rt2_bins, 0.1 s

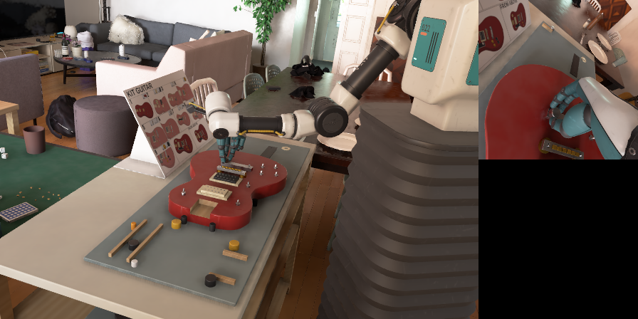R 439 -358 79, 0 0 -100, -59 -81 0, 14, tips 14 32 124, 24 61 126, 6 60 125, -10 43 56, -22 42 51. Base. Camera 666 843 604, -20 -90 -40, -98 18 9

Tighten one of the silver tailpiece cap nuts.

0 128 128 127 128 128 159 202 128 126 128 128 130 128 128 130 128 128 128 128 128 128 128 128 128 128
